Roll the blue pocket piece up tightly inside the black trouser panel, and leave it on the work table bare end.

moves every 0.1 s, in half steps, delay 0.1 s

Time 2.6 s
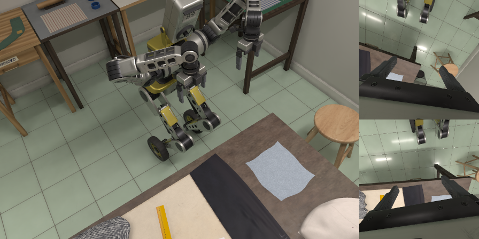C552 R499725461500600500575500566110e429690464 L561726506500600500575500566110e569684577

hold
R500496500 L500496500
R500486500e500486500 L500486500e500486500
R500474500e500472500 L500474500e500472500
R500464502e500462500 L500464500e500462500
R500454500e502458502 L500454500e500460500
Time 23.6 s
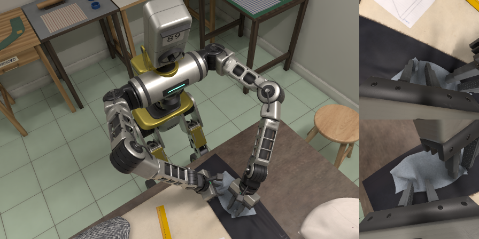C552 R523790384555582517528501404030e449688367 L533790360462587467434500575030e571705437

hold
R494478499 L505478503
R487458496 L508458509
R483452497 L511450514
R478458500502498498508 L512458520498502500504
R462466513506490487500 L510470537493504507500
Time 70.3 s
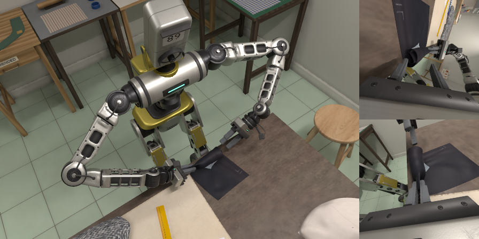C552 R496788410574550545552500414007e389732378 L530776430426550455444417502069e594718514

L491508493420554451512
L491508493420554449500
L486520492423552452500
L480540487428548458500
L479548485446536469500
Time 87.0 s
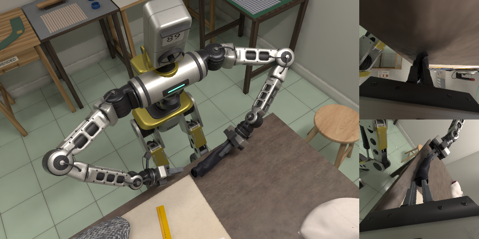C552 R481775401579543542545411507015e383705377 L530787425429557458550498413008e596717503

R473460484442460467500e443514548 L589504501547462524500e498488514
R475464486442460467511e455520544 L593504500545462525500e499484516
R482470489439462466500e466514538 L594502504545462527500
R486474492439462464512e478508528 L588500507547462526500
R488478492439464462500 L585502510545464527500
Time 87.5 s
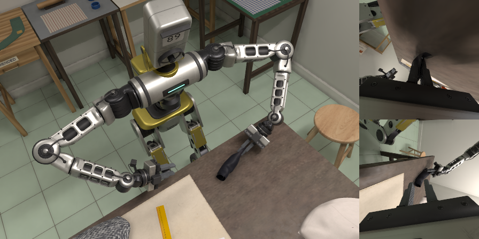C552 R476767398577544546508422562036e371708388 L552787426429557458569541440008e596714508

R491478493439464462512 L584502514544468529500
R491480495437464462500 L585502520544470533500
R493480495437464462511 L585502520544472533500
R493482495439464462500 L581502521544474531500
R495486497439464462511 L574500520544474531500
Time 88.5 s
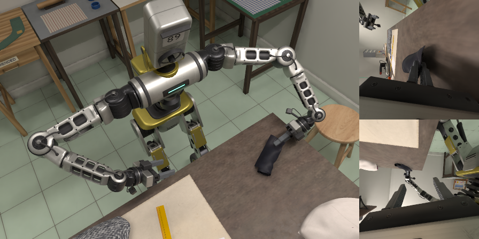C552 R472758396577544547438531572071e366708395 L588787434420547462541588523007e597716499

hold
L500502500500500498513
hold
L500500500500500500508
L498498500
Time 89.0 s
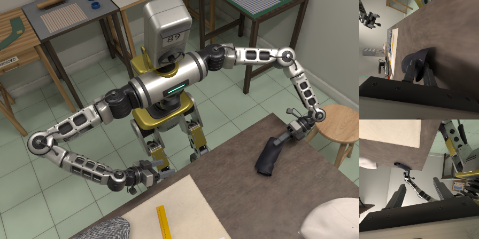C552 R472758396577544546439531573071e366708395 L588787434420547462541588523028e597716499

L498496500
L507496505
L517496513
L524496522
L531496527
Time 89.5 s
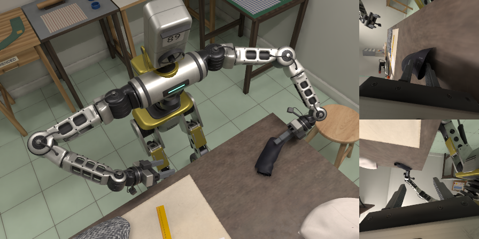C552 R472758396577544546439531573071e366708395 L591786437420547462541588524029e597716500

L536492530493506493500e500494502
L536488532485512486500
L532484531483514485500
L527480530481514483514
L517466526463526476500
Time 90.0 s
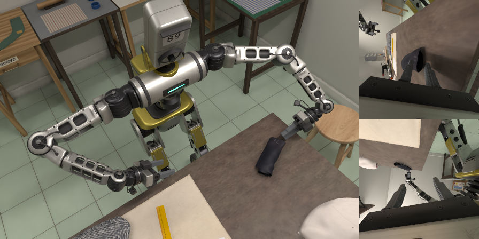C552 R472758396577544546439531573071e367708394 L600782445423552463553585508030e596714503

L507450519442542467527
L503436516432550461500
L498426514430552461513
L498430513430554461500
L500442510433552463500
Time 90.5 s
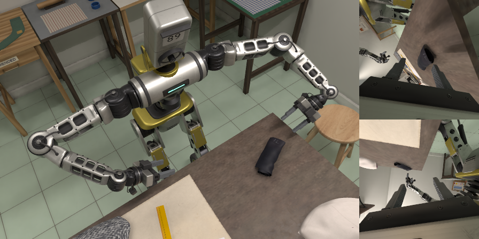C552 R472758396577544546439531573071e367708394 L601765450425556465564544437070e594708516

L499464506455536475500
hold
hold
hold
L500500500500500500500
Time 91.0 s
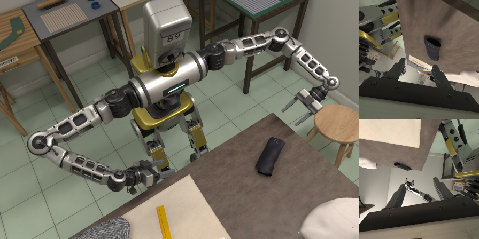C552 R472758396577544546439531573071e367708394 L601761451426558465556524421070e593708519

hold
hold
hold
hold
hold
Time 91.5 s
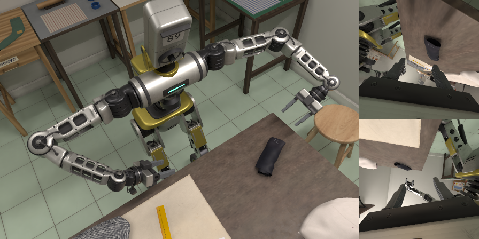C552 R472758396577544546439531573071e367708394 L601760451426558465556523420070e593707519

hold
hold
hold
hold
hold
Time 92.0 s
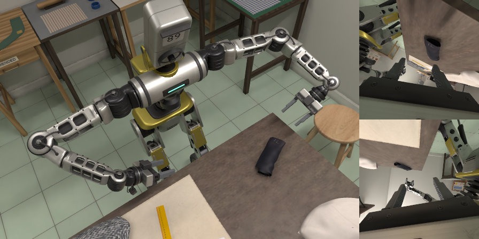C552 R472758396577544546439531573071e367708394 L601760451426558465556523421070e593707519

done
